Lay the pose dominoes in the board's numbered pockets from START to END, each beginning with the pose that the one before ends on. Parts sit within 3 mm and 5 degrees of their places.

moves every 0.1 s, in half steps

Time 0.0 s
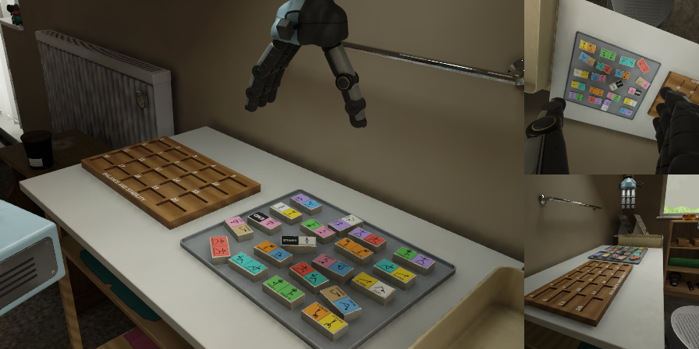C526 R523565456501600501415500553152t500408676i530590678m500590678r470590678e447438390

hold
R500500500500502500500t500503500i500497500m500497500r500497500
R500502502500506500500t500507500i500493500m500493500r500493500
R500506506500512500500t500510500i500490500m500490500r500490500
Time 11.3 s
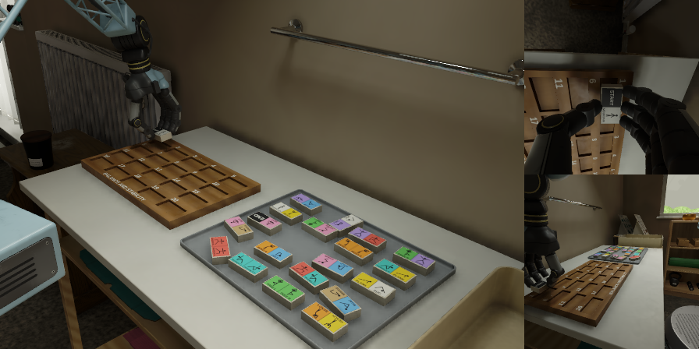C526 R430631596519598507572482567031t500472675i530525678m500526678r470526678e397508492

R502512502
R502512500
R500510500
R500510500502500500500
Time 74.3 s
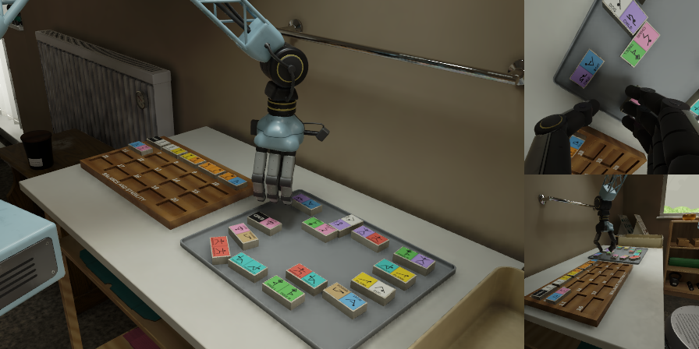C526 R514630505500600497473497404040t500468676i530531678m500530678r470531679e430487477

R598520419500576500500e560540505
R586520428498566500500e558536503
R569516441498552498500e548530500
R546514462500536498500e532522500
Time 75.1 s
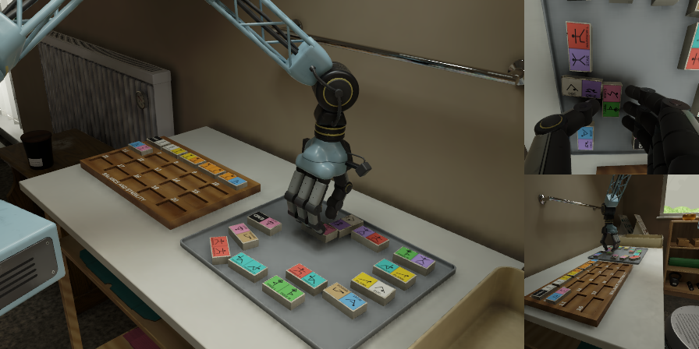C526 R536636486498600498424497435040t500468676i530531678m500530678r470531679e446497477

hold
hold
hold
R506498504502500496500
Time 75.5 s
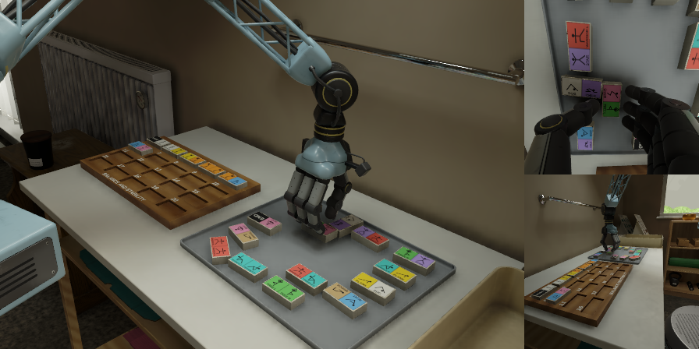C526 R536636486498600498424498435040t500468676i530531678m500530678r470531679e445497477

R510498508506500492500
R513498513511498489500
R519496517511498487500
R517496517511498489500
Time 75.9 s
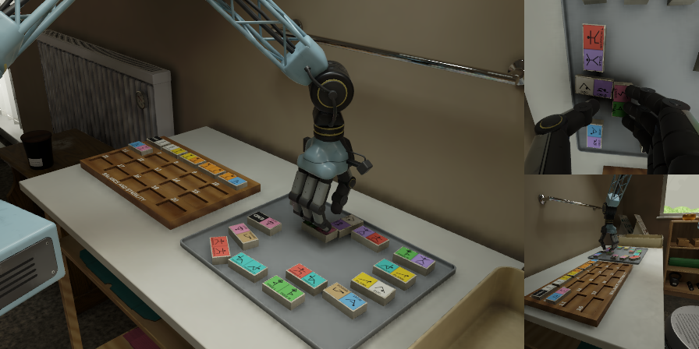C526 R540635489507600505425508434040t500467676i530531678m500530678r470531679e445494476

R513498515510498491500
R508502506
R504508502
R500512500
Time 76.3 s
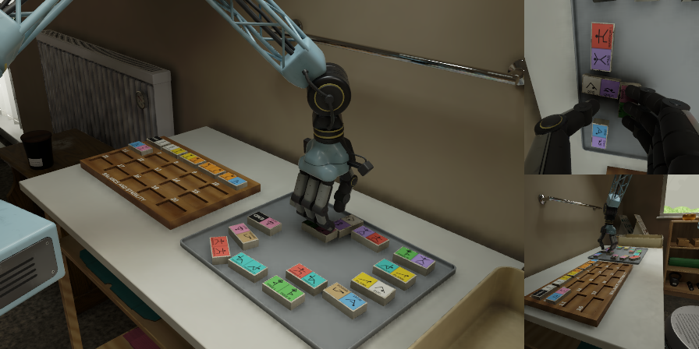C526 R541636491510599508426513434040t500467676i530531678m500530678r470531678e447492474

R500508500
R498506502
R496504504
R494504508
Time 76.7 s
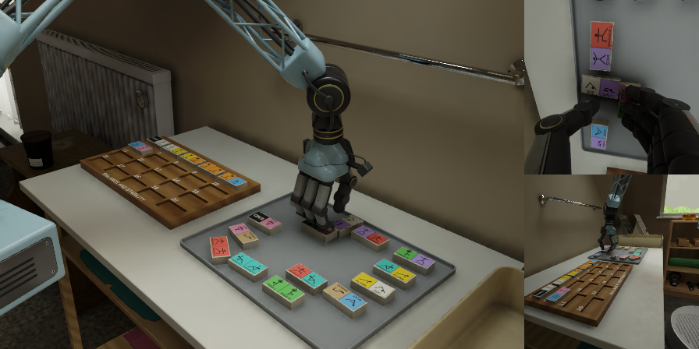C526 R541636491510599508426513434040t500468676i530530678m500530678r470530678e446493475

R492504510r500501500
R492504510
R494504506
R496498504
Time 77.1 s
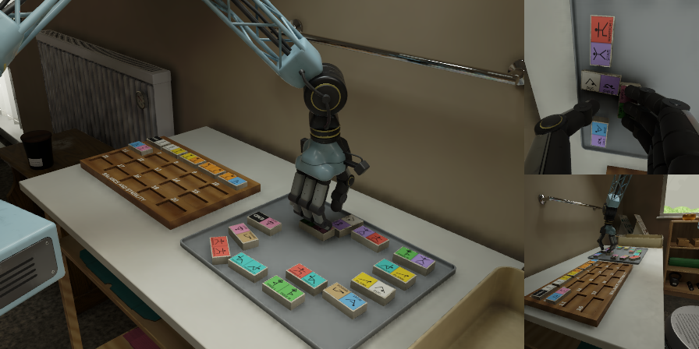C526 R540636492510599508426513434039t500468676i530530678m500530678r470530678e445493475

R496492502
R494492496498500502500
R492496490494502506500
R487500485490500509500
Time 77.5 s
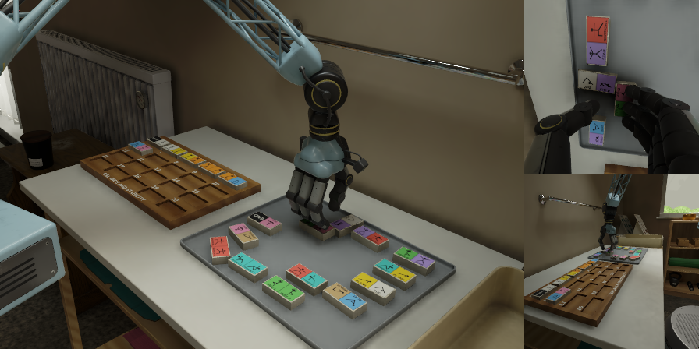C526 R538635491508599506425510434039t500468676i530531678m500530678r470531678e444493476

R483500483489500513500
R485500483489500513500
R489502485491500512500
R492502492
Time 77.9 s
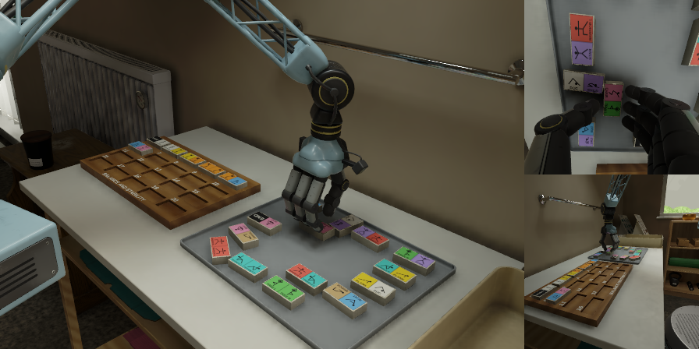C526 R535636488499600499425498434039t500468676i530531678m500530678r470531678e445496477

R498498496498500502500
hold
hold
R500510500
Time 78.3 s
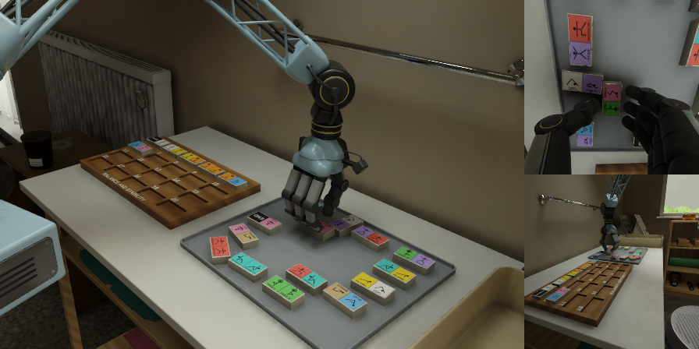C526 R535635488498600498425497434039t500467676i530531678m500530678r470531678e445496477

R500518500
R500524502
R500520502
R500514500
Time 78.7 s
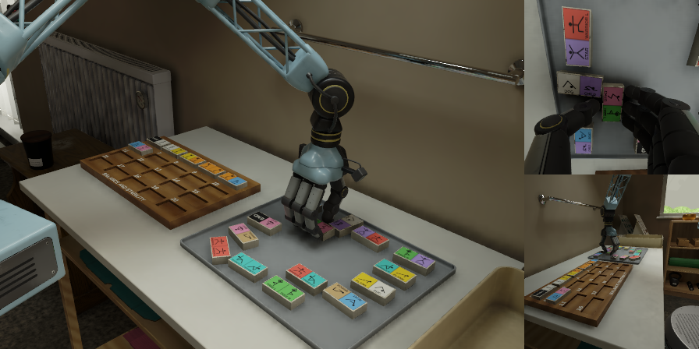C526 R535640488498600498425497434039t500467676i530531678m500530678r470531678e446498478

R500508500
hold
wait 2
Rt500504500i500496500m500497500r500497500
Rt500505500i500495500m500496500r500495500
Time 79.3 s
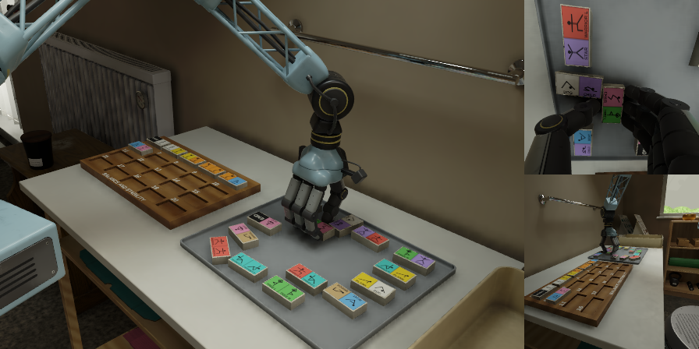C526 R535641488498600498425497434037t500469676i530529678m500529678r470530678e446499478

Rt500505500i500495500m500496500
Rt500502500i500499500m500499500r500499500
Rt500508497i500496498m500497499r500497499
Rt500515495i500493498m500493498r500493498
R500490500t500518493i500491497m500492497r500492497
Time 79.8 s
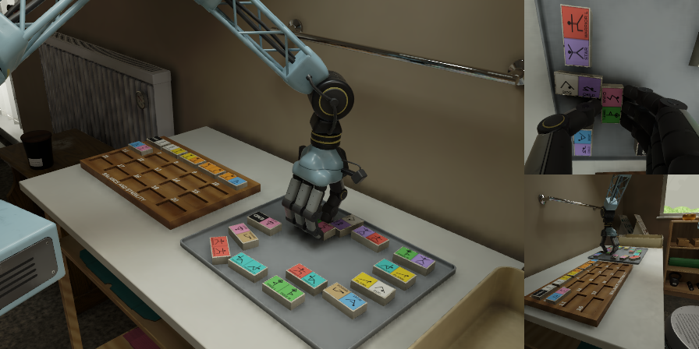C526 R535641488498600498425497434032t500472675i530527678m500527678r470527678e446499478

R500472500t500518494i500490497m500490497r500490497
R496460502500498500500i500489497
R490460506500492500500e478478497
R477464521500478502500
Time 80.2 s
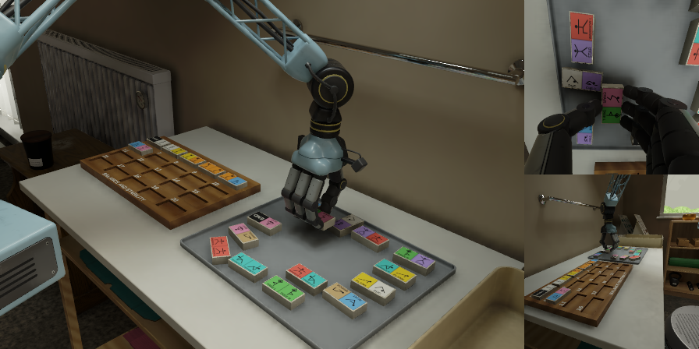C526 R534634488498600498427498432031t500473675i530526678m500527677r470527678e443495477

R456470538498460502500
R435478553498444502500
R421484564498430504500
R414492570498424504500
